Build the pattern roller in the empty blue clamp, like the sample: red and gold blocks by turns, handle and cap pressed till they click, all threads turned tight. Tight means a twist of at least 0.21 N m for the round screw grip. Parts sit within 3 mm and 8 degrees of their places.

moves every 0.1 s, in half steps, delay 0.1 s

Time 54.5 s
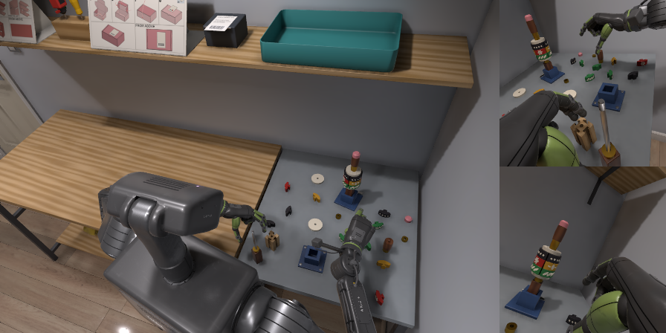C545 R565740413522575562558438553049t515503626i515590626m506543574r490540566l479539560e542725293 L471748405528586458412506454069t515495624i524413626m506410625r490460566l479461560e359702416

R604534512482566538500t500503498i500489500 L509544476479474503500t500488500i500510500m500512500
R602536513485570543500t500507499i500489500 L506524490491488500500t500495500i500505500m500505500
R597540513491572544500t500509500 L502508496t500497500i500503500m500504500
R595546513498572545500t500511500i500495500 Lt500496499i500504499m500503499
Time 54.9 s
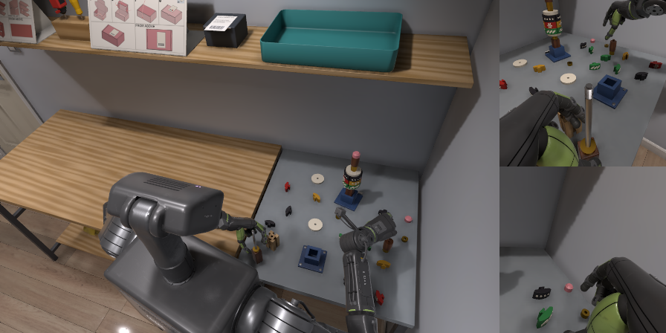C545 R587750415522588542592467520036t515510625i515578626m506543574r490540566l479539560e539728315 L473754402533582453418500443049t515486624i524422626m506421625r490460566l479461560e360709412

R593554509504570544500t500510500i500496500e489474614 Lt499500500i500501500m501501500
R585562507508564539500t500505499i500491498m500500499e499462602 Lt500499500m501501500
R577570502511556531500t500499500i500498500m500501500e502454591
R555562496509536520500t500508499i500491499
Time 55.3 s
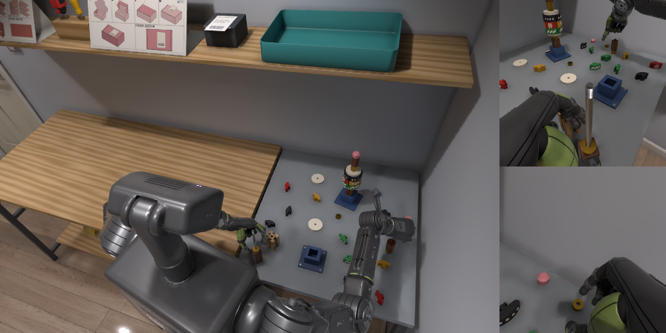C545 R605764417514591538596496474025t515518624i515571625m506543574r490540566l479539560e538721337 L472754402533582453418500443046t515484624i524423626m507423625r490460566l479461560e360709412

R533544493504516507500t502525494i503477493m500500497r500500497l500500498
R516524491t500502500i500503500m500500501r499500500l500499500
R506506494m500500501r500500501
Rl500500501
